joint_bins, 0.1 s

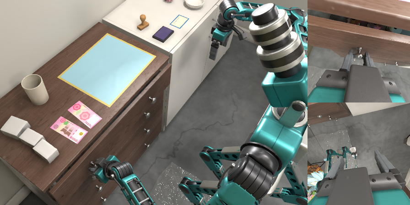R joints 83 69 -69 114 -87 104 -135, 393 -313 248, 0 0 -100, 0 -100 0, 94. L joints 14 46 -23 97 29 -51 27, 549 351 41, 71 0 -71, 0 -100 0, 34. Torso joints 48. Camera 97 613 1128, 33 -49 -81, -82 -58 1

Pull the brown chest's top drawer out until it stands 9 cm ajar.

128 128 128 128 128 128 128 255 127 129 129 130 128 128 129 0 128
